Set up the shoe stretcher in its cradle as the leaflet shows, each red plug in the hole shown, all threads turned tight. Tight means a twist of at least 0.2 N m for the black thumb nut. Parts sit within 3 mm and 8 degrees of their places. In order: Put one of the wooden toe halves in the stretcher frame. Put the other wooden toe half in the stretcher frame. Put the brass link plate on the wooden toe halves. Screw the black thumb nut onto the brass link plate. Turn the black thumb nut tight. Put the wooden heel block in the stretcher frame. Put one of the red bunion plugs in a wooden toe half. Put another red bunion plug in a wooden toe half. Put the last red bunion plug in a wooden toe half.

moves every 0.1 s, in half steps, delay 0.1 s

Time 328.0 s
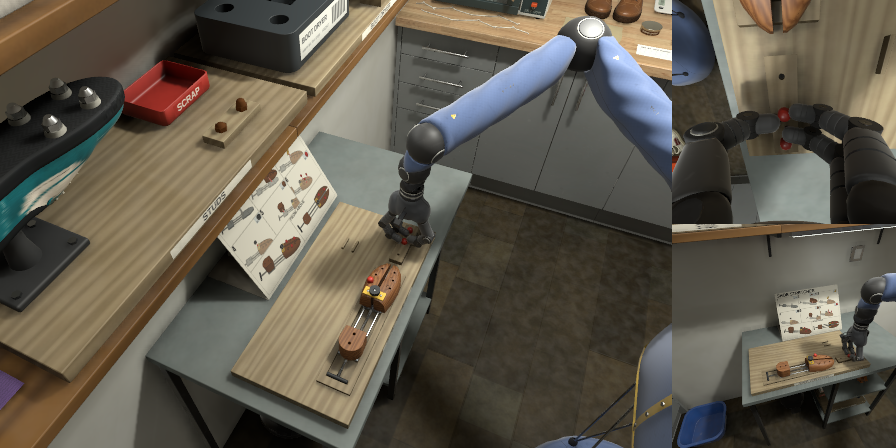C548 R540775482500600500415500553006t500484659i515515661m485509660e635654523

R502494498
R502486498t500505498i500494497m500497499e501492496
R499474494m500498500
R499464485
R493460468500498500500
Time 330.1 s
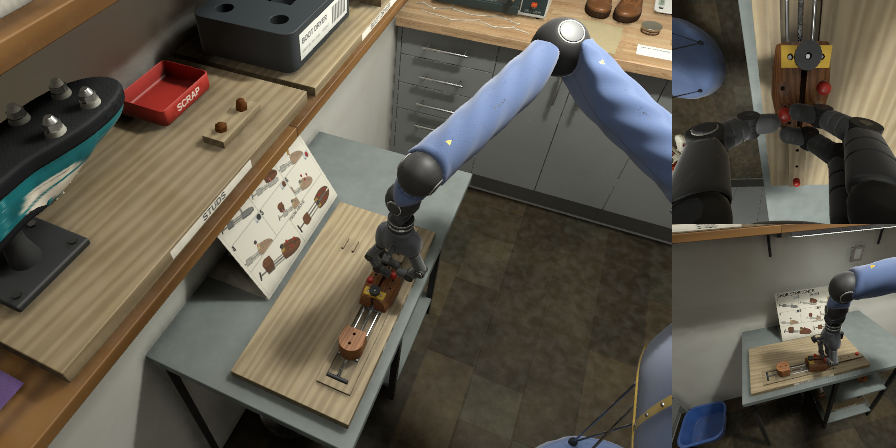C548 R530763446500600501413500550004t500484659i515515661m485505658e615646505

R500504498
R498504498
R498504498
R500506498
R500508498
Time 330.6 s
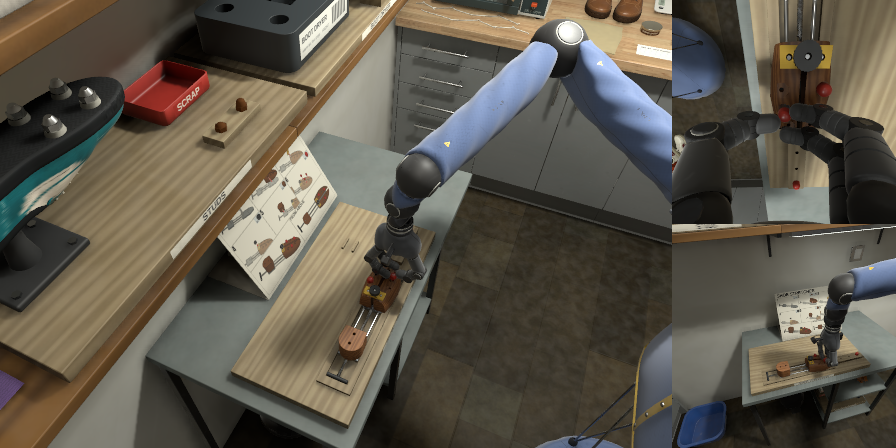C548 R529765446500600500413500550004t500484659i515515661m485505658e614646505

R500508498
R501508496
R501508496
R500506498i500492496m500499500e500504502
R502504498t500502499i500496498e502502502
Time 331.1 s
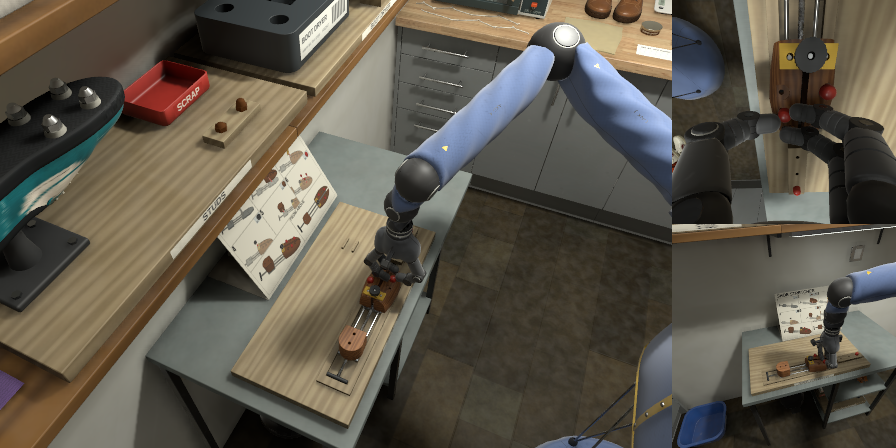C548 R529768446500600501413500550004t500484659i515515661m485505658e613648506

R501496496t500500499i500500501m500501500e498508502
Rt500498500i500502501m500502500
Rt500497500i500504500m500504500
Rt500495500i500505500m500505500
Rt500495500i500507500m500511501
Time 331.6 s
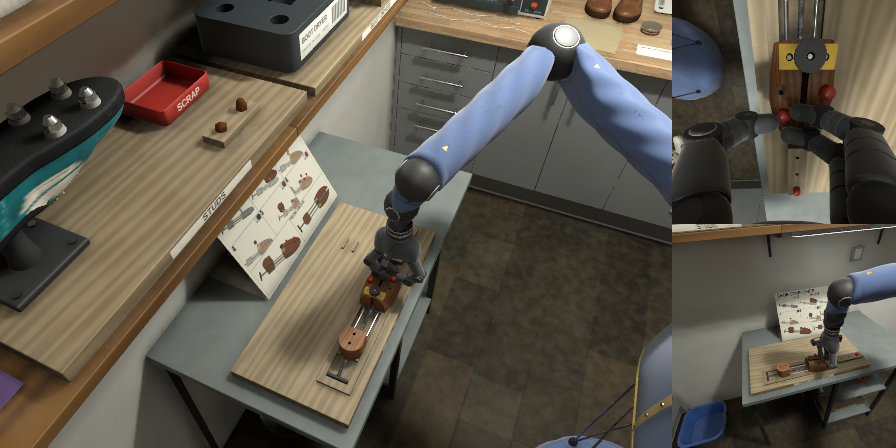C548 R529768446500600500413500550008t500482659i515517661m485507658e613649506

Rt500497500i500506500m500511501
Rt500499500i500505500
Rm500504501
Ri500500499
R500496498t500501500i500499500m500501501
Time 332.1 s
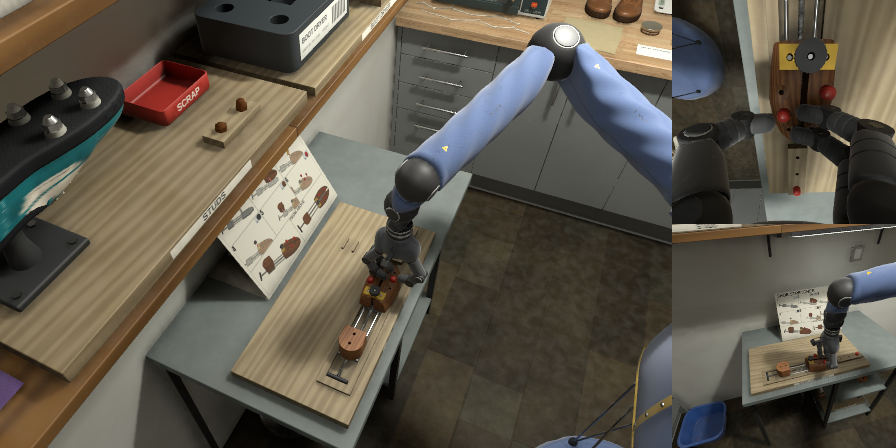C548 R529768446500600501413500550020t500478659i515523660m485519659e613648506

R500490498i500498500
R502482498i500497500
R502472498i500497500
R503466503
R507466516
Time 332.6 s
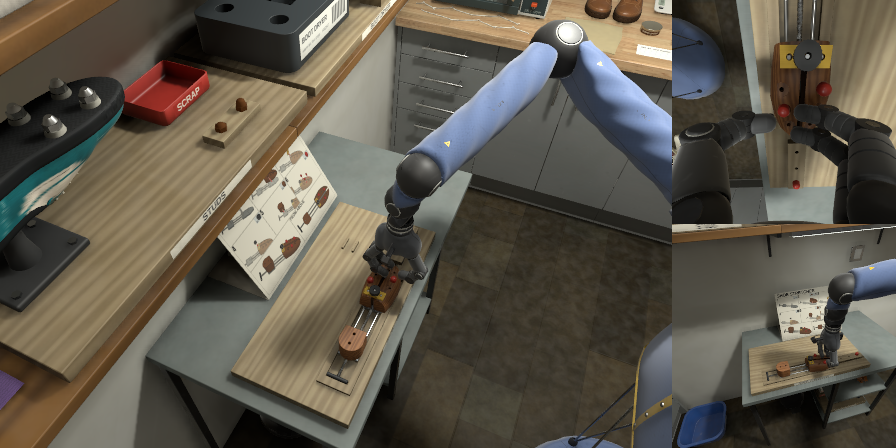C548 R530764446500600501413500550018t500479659i515520660m485519660e614647506

R513472534500498500500
R520486558e539496527
R527500578500498500500e547502535
R532512593500498500500e555514545
R534520602500496500500e559522548
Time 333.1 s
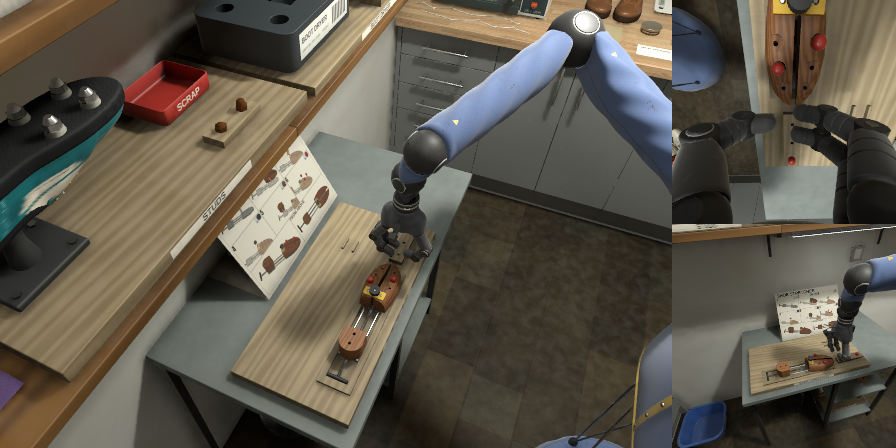C548 R534760462500600500412500548018t500479659i515520660m485519660e624645512

R536522605e557524546
R535520598502498500500e554522541
R530514583502496500500e546520533
R522512565e533518524
R514506544e520510513
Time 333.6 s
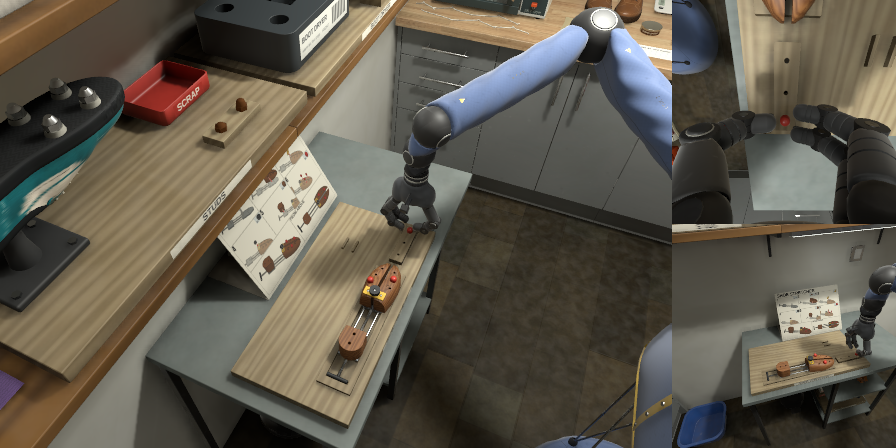C548 R543766488500600499411500545018t500479659i515520660m485519660e640650524

R509504525e510508509
R505504507
R502506498
R501506496
R500504498
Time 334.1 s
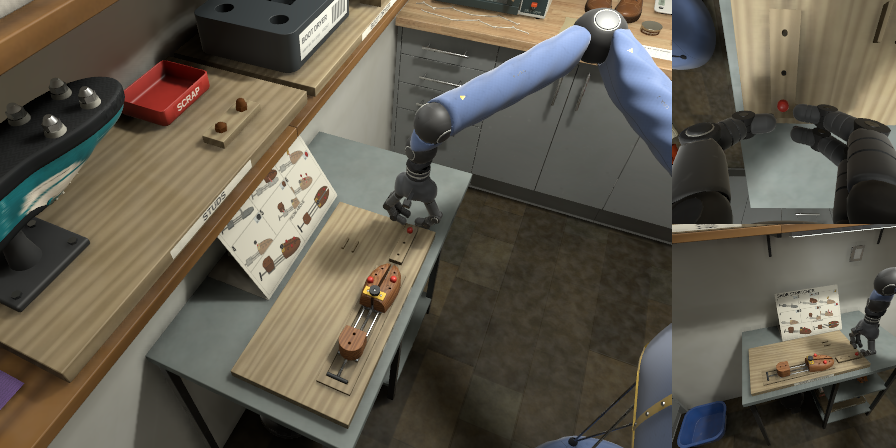C548 R545769493500600500411500545018t500479659i515520660m485519660e643651526

R500500498
hold
hold
R501502496
R501510496
R503516497
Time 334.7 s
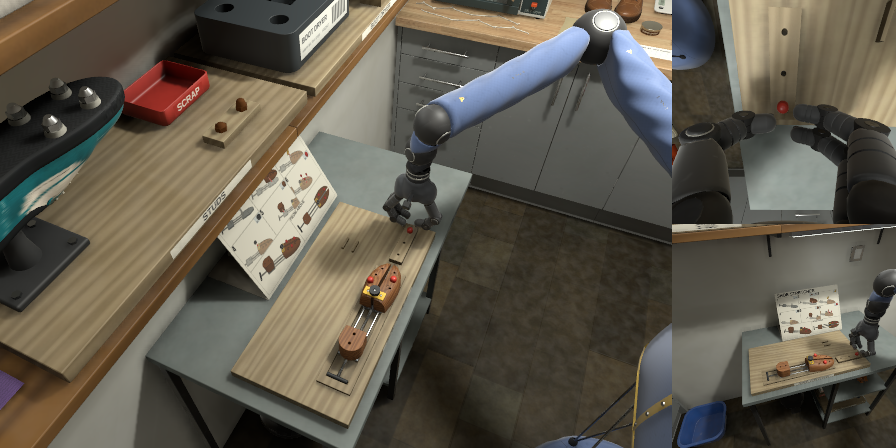C548 R544770493500600500411500545018t500479659i515520660m485519660e643652526

R503520497t500504500i500496500m500496500
R501516496i500495500m500495500
R501510496t500504500i500495500m500495500
Rt500504500i500495500m500495500
Ri500495500m500495500
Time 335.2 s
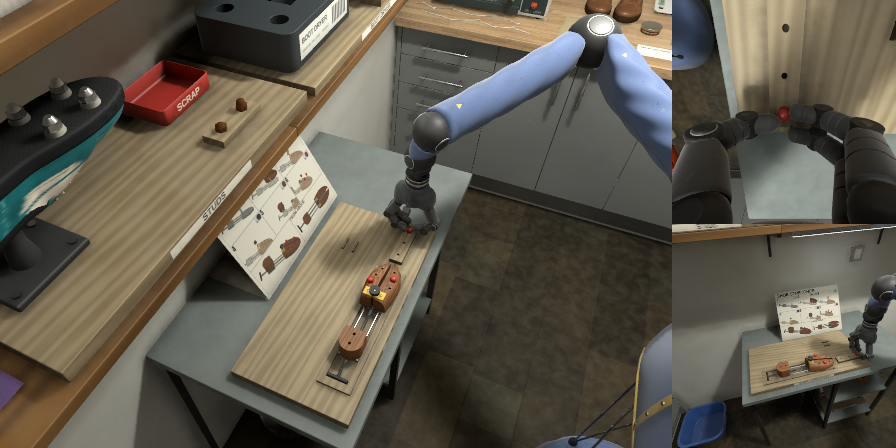C548 R545775493500600500411500545010t500483659i515515660m485515660e642655527

Rt500498500i500500499m500495500
Rt500498499i500500499m500495500
Rt500502499i500498499m500500499
Rt500505498i500496499m500500499
Rt500506497i500495498m500499498
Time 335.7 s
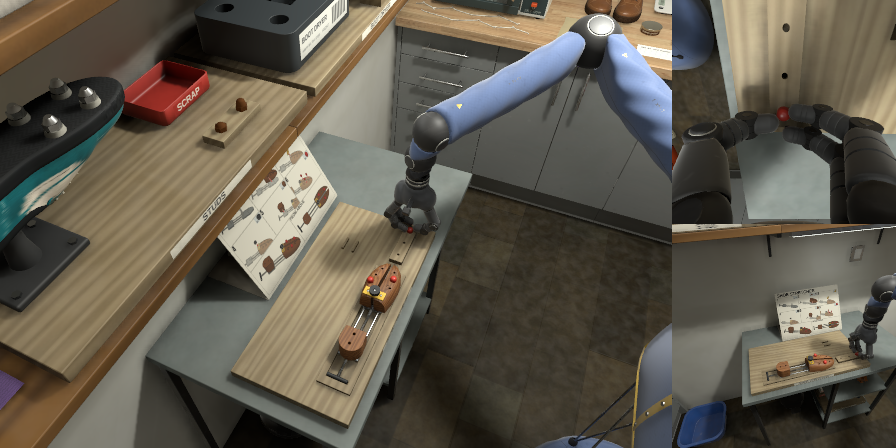C548 R545775493500600500411500545007t500483659i515515660m485509660e642655527

R500492498i500494497
R500486498t500505497i500493497m500498499
R499474496500498500500
R496466489
R487464475e485480484
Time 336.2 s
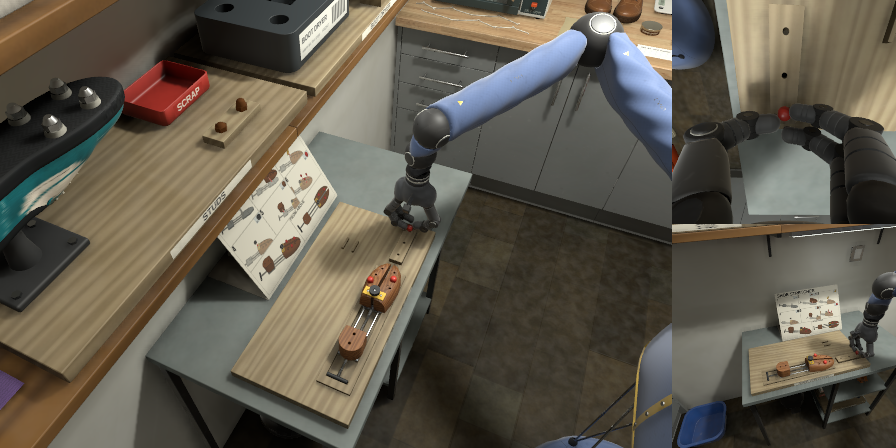C548 R544771492500600500410500544005t500484659i515515661m485508658e642654527

R477466456
R464472434500498498500
R453482417e435490461
R447488408500498500500e428490455
R446490404500496500500e429494453
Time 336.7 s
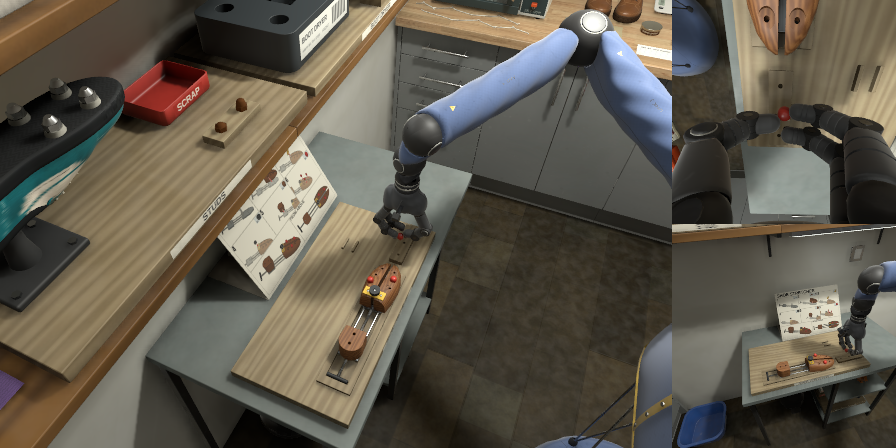C548 R535765477501600500410500544005t500484659i515515661m485508658e632649519

R452490413e436498457
R461492428e449502464
R472492451500498502500e467502476
R482496469
R493500484
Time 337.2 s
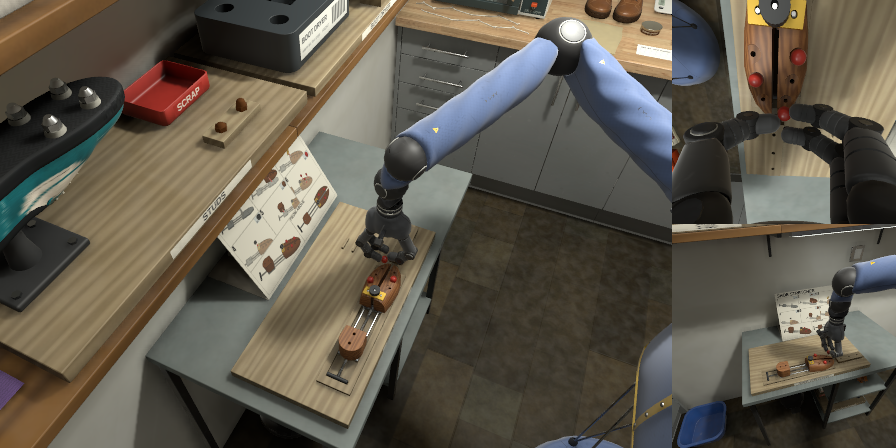C548 R524763458501600500409500542005t500484659i515515661m485508658e617646507

R499506494
R500508498
R500506498
hold
hold
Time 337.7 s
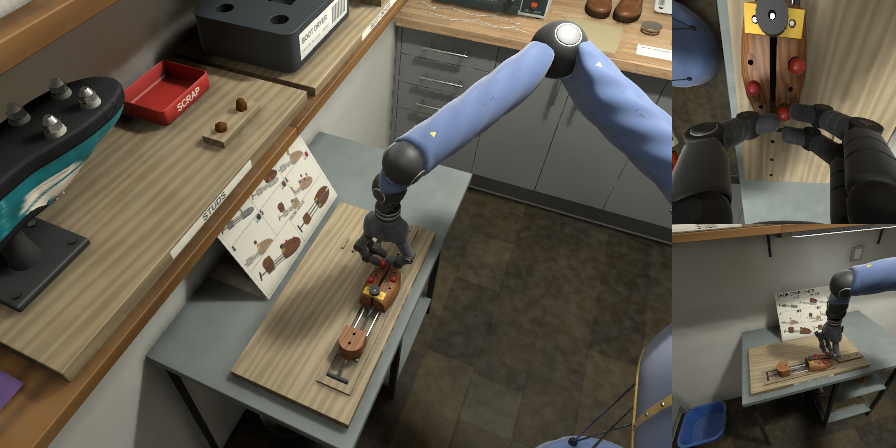C548 R523765457500600500409500541005t500484659i515515661m485508658e615648507

hold
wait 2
R502500498
R502502498
R502506498t500504498i500492495
R500508498
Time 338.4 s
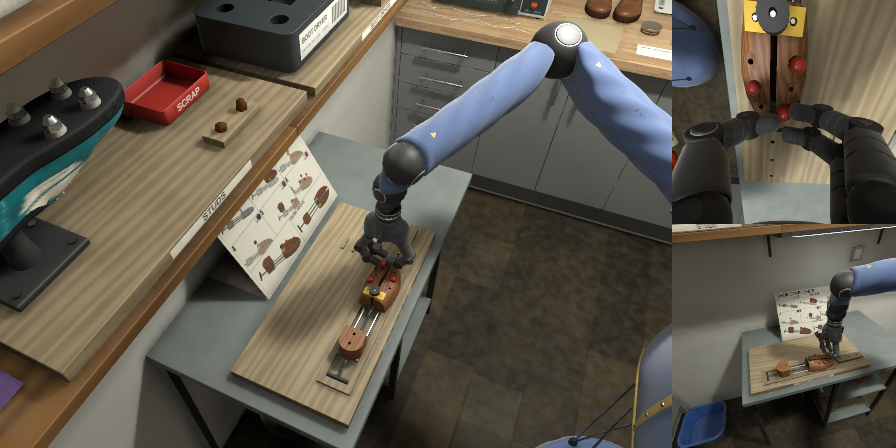C548 R524766457500600500409500541005t500484659i515515661m485508658e615648507

R500508498
R500506498
R502508498
R502508498t500504498i500494497
R501504496t500501499i500498499
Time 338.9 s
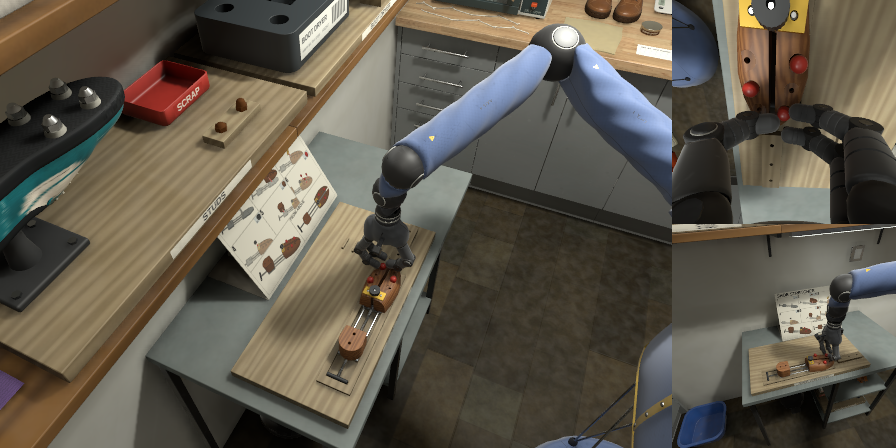C548 R524769457500600500409500541005t500483659i515515660m485508658e614650508

Rt500499500i500501500m500501500
Rt500497500i500502500m500502500
Rt500496500i500504500m500504500
Rt500495500i500505500m500510501
Rt500497500i500503500
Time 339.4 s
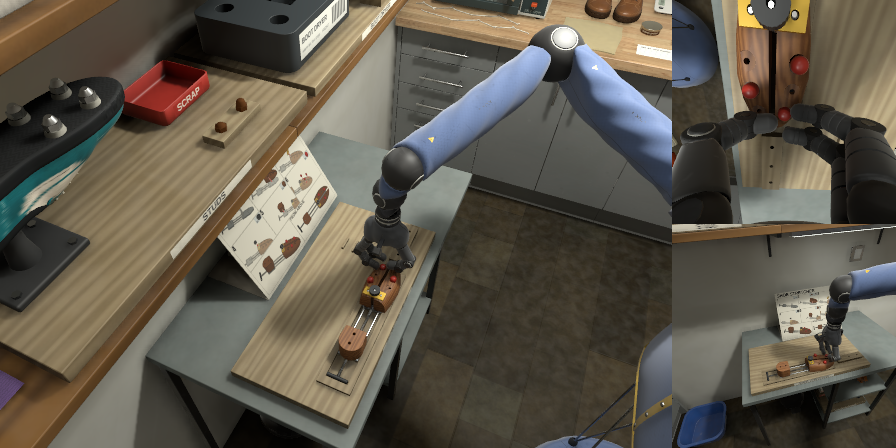C548 R524770457500600500409500541011t500480659i515518660m485510658e614651508

Rt500499500m500507502
Rm500504501
hold
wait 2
R500492498
R502484498502500502500
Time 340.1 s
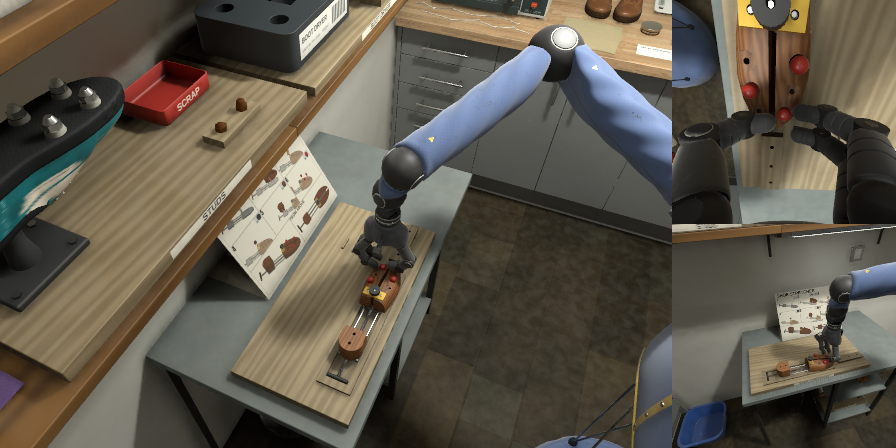C548 R524770457500600500409500541019t500478659i515520661m485519660e614651508

R502474498502500509500
R503466497505500513500t500497499i500504499m500504500e526482512
R505458495506500520500t500488500i500512500m500512500e536476514
R503452495508500527500t500484504i500518505m500518505
R505452497509500531500t500486505
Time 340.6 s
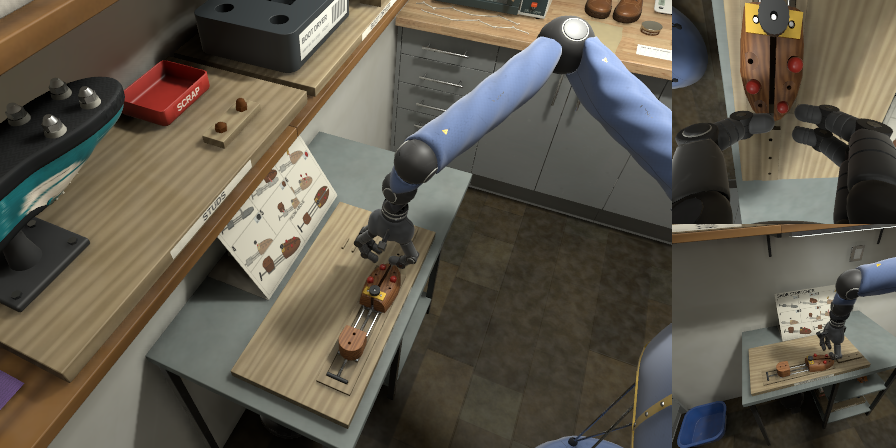C548 R524763457490599503409490541026t500475659i515524660m485523660e620646510

R505452497509500533500
R505452497509500533500
R505452495509500533500
R505456495509500533500e543490518
R505456495509500531500e541492518
